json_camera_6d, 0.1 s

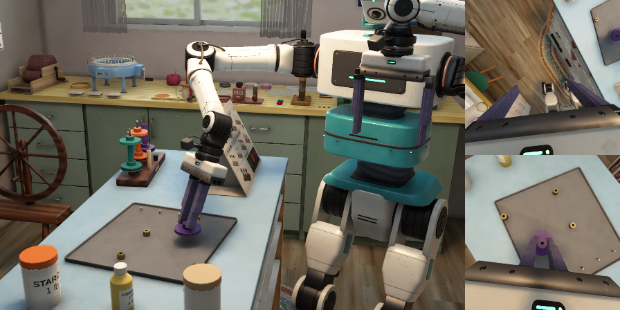R -116 170 1378, -30 95 8, -61 -26 75, 26. L 327 -46 1139, -1 95 32, -81 -20 55, 128. Base. Camera 1419, 1 -95 -32
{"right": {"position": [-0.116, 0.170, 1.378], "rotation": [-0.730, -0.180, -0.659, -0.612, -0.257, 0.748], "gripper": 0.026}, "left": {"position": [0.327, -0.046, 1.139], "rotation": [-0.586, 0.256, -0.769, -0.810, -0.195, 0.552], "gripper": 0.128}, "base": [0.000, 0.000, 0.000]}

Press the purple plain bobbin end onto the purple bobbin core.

{"right": {"position": [-0.121, 0.131, 1.402], "rotation": [-0.740, -0.184, -0.647, -0.598, -0.260, 0.758], "gripper": 0.000}, "left": {"position": [0.327, -0.047, 1.139], "rotation": [-0.586, 0.255, -0.769, -0.810, -0.195, 0.552], "gripper": 0.128}, "base": [0.000, 0.000, 0.000]}
